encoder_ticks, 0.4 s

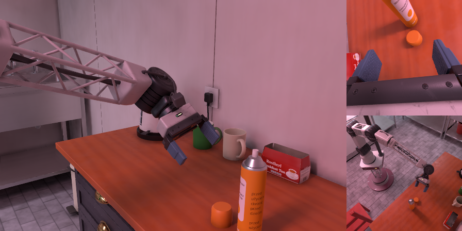R joints -56 7 66 37 -53 76 -56, 698 734 173, 66 -40 -64, -68 -68 -27, 94. Camera 755 11 467, -15 95 -28, 99 16 0
1415,2124,2794,2470,1448,2909,1413,94

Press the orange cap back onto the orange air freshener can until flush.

1433,2158,2785,2492,1389,2874,1234,94
